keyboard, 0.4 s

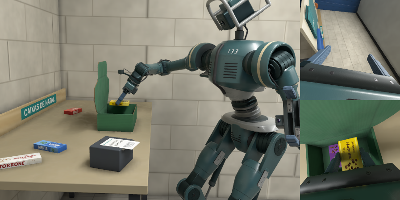R -159 271 1429, -57 82 1, 2 1 100, 56. L 341 142 644, -56 -39 -73, 6 -90 44, 110. Base. Camera 388, 0 18 98, 100 -2 0

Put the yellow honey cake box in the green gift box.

R> a3 f6 x3
